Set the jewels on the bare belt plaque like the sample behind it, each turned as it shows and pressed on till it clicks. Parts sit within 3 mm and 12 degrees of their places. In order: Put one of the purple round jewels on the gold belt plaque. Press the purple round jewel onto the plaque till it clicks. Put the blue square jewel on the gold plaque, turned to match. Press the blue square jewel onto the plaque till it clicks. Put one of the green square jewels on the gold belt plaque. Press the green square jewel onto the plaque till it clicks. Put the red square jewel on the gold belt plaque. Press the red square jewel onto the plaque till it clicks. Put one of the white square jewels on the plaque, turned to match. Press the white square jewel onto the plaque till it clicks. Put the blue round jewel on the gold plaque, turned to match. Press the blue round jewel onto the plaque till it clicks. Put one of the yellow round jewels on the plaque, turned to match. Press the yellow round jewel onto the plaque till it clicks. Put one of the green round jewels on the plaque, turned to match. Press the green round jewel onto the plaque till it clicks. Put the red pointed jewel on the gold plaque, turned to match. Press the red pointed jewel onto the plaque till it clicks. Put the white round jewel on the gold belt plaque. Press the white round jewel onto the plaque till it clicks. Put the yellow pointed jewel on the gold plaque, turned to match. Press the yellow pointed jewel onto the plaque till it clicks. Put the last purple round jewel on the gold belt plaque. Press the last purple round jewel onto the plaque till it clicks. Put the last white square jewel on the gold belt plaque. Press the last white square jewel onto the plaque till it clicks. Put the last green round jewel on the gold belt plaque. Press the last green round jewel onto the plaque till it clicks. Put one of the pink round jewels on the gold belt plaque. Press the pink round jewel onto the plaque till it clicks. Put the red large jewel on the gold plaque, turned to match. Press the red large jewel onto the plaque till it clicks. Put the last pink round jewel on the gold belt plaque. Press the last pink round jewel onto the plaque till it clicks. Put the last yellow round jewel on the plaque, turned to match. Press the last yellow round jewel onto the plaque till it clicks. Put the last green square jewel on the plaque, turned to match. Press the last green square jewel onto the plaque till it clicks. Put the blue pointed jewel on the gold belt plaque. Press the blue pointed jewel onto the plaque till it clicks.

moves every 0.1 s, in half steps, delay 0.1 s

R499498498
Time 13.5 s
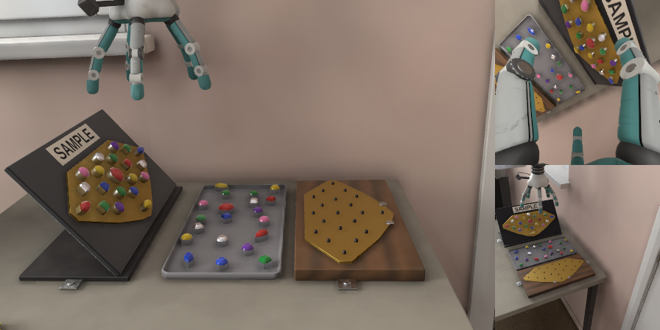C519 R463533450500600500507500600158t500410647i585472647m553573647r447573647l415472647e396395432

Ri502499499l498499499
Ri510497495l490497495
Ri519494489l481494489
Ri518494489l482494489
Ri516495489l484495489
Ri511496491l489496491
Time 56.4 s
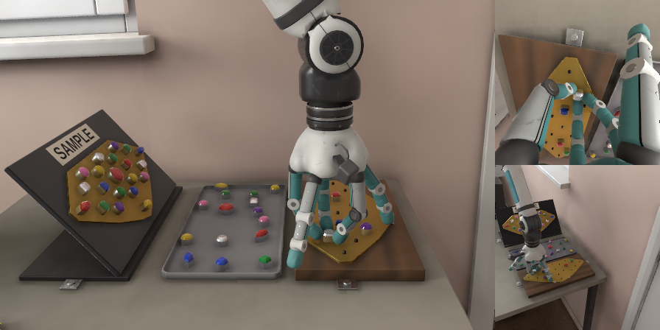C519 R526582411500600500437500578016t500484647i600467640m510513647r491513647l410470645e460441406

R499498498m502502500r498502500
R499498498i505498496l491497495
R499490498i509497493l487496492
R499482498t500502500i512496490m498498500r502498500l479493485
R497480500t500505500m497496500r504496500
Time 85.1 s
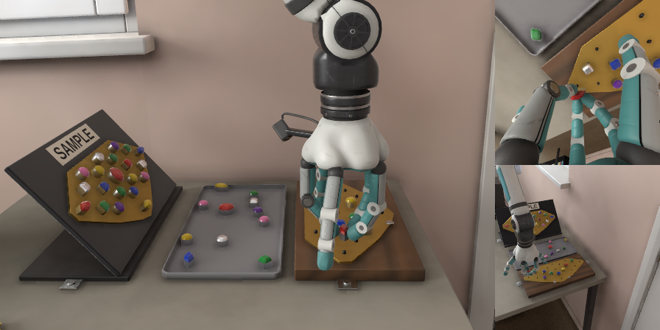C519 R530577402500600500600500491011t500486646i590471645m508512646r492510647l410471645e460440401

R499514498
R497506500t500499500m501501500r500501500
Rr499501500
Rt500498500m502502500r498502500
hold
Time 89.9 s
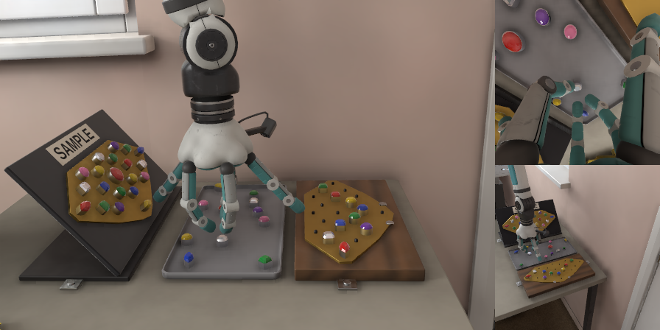C519 R488580422501600500472500404024t500480647i608465633m512517646r488516646l387463629e450423415

hold
R499514498
R499528498
R499528498
R499520498t500502500i505499496m500499500r500499500
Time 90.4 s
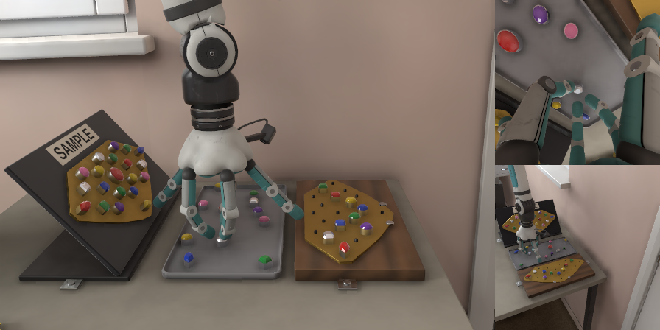C519 R488583422500600500472500404024t500480647i608465633m512517646r488516646l387463629e452425415

R499512498t500505500m498496500r502497500
R499506498t500505500
Rt500505500m497496500r503497500
Rt500505500i502499498m497496500r503496500
Rt500502500m497496500
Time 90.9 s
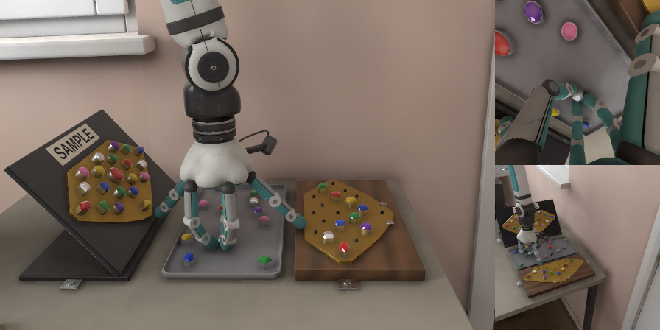C519 R488587422500600500472500404016t500485647i611464631m510513647r490514646l387463629e453428415

Rt500503499m499498499r501499499l501500501
R499496498t500506496i499500501m497496497r503497497l502501502
R502478499t500509495i495502505m496495496r504495496l506502505
R508458503i492502507m496494496l507502506
R533446513500498500500t500507496i493502506l506502505
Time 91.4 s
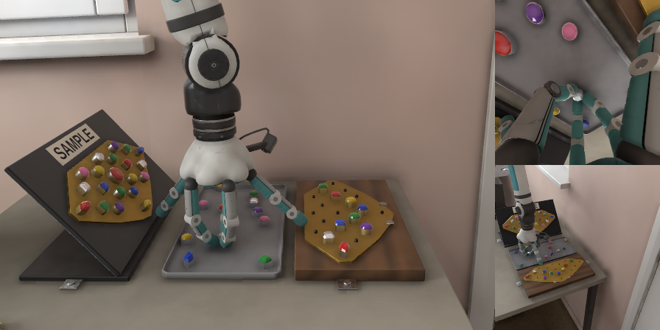C519 R488585422500600500472500404013t500487647i611464631m509512647r491513646l389464631e453427415

R560448522i493502506l506502505
R583466531501496502500l506502505
R594488534501494502500i496502503l506502504
R598498539500494500500
R594500537499494498500i497501502l503501502
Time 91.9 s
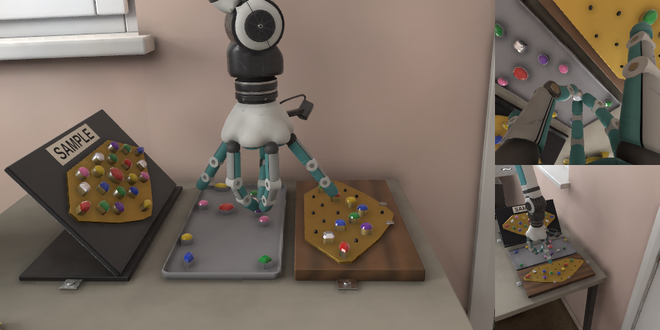C519 R506575428499600500475500403013t500487646i602467639m509512647r491512646l399467639e452427417

R573502529i497501502l505502503
R550502517502498499500
R525500507502498499500
R507498502i498500501l503501501
hold
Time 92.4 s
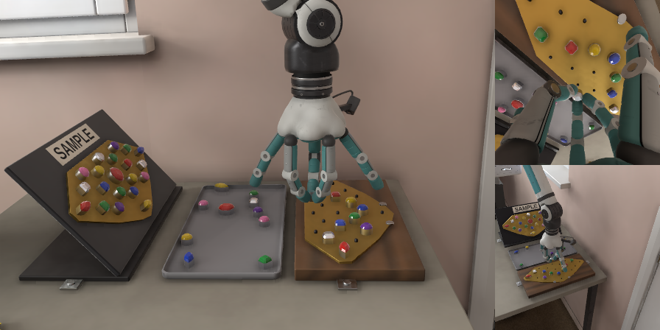C519 R524576435499600500479500402013t500487646i598468641m509512647r491512646l405469643e457437420

Rr505495496l503501501
R499500498t500505497i499500501m497496497r504496497
R499516498t500502499i500501500m499499499r501499499l500500501
R499530498t500499500i501500500m500501500r499500500l498499499
R499528498i501500499r499501500
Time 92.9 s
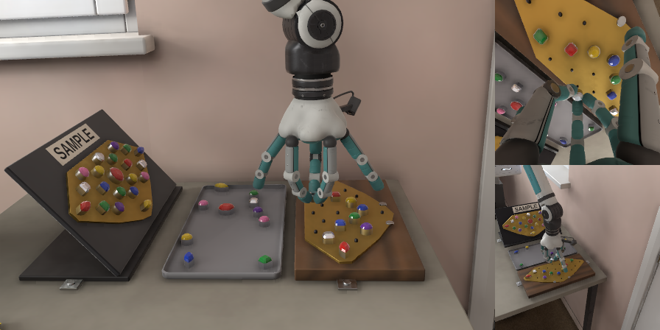C519 R524577435500600500479500402014t500487647i597468642m509513647r491513646l408470644e457439420

R499514498t500499500i504498497m501501500
R499504498r500501500
R499500498t500497500i504499498m502502500r498503500
Rm502502500
Rt500497500i507498495l495498497
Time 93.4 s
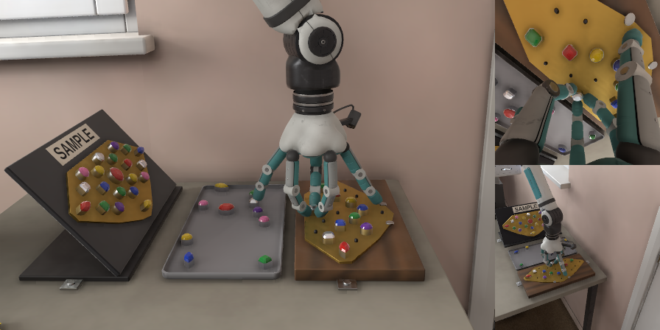C519 R524582435500600500479500402018t500484647i596469643m510514647r489514646l407470643e459442420

R497490500t500498500i508497494r500501500l489496493
R497482500t500503500i514495488m498498500r501499500l481494487
R497478497t500505500m497496500r503496500
R497480497t500506500m496496500
R497488497t500506500m496495500r503496500
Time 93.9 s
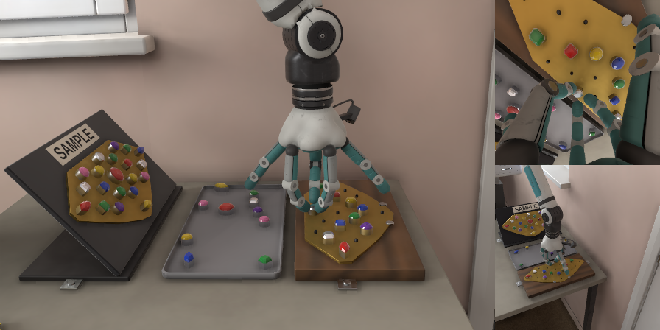C519 R524579435500600500479500402018t500484647i610464632m510514647r489515647l391464632e458440420

Rm497495500r503496500
Rr503496500
Rt500502499m498498499r501499500
Rt500500499m499499499r502497500
R499506498
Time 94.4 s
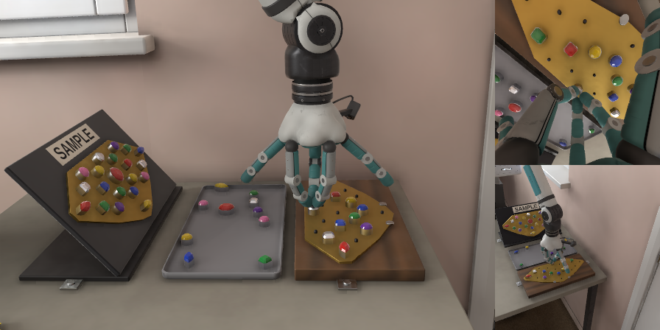C519 R524578435500600500479500402006t500491646i613463629m507508647r492510647l388464629e457439420

R499516498
R499528498t500500501
R497536500
R496534498
Rt500499501r503499499
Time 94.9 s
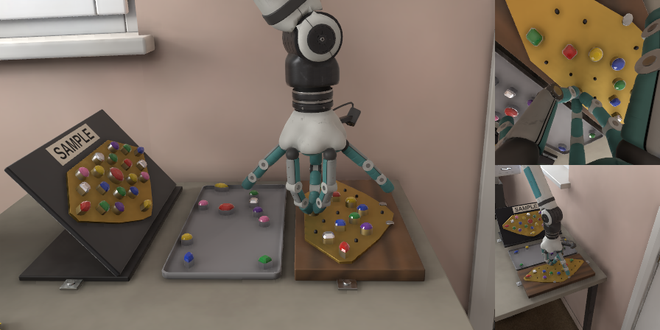C519 R524581435500600500479500402005t500491646i613463629m507508646r492509647l388463629e459442420

Rm499500501
Rr504498499
R496526498t500496501m500502501r503500499
R496502498t500492501m503505501r501503499
R493478501t500488501m505508500r499506499
R482470513504498499500t500490500m505508500r498506499
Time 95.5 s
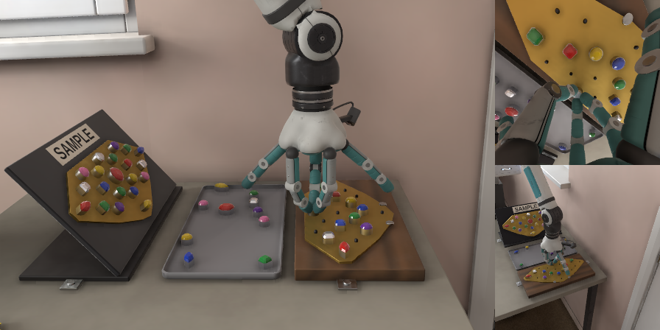C519 R524580435500600500479500402011t500486647i613463629m508510647r492511646l388464629e458442420

R465472530510496496500t500503500m499499500r501499500
R444484552516496497500t500506500r501497501
R432492568519494497500
R427498575520492498500t500506499m497495499r502496500
R428500576521492497500t500504498i499501501m498497498r501497498l501500501
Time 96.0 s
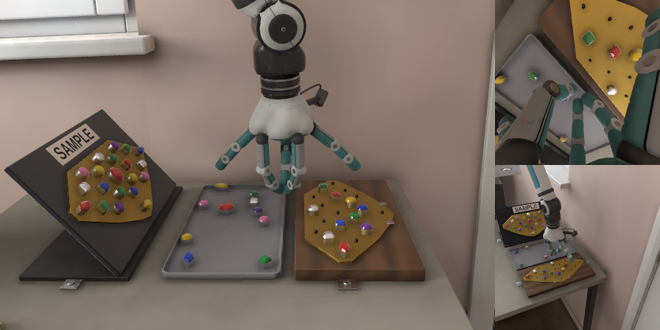C519 R511576449502599511483512402012t500486647i613463629m508511647r493511647l388464629e453432423

R428498576521492497500t500501500i500501500m499499500r501499500l499500500
R427498575521492497500t500499500i501500500m499500500r501499500
R427502575523492499500t500503499i498500502m498498499r502497499l502501502
R429506571521494500500t500501500i500499500m499499500r501499500l501500500
R445508556517494498500t500501500m499499499r501499499
